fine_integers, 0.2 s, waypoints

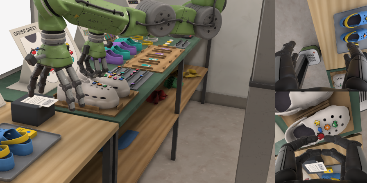R 531 125 123, 14 -2 -99, -92 37 -14, 12, tips 19 -15 131, 18 14 131, -18 8 128, -18 -7 128. L 414 594 227, 0 0 -100, 97 -26 0, 126, tips 18 74 147, 18 -74 147, -18 -74 147, -18 74 147. Base. Camera -87 1448 626, 28 -89 -36, -95 -32 4
53056,12460,12268,-16986,25125,-1501,1235,1862,-1455,13116,1842,1379,13122,-1842,756,12753,-1842,-657,12756,41419,59399,22716,24932,19070,-38,12610,1842,7400,14657,1842,-7408,14654,-1842,-7408,14654,-1842,7408,14653,0,0,0

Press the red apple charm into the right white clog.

53188,14393,12269,-16778,25182,-1560,0,1859,-956,12815,1842,530,12676,-1842,756,12853,-1842,-662,12742,41420,59406,22696,24925,19067,-50,12610,1842,7401,14657,1842,-7408,14653,-1842,-7408,14653,-1842,7409,14653,-9,-8,-1
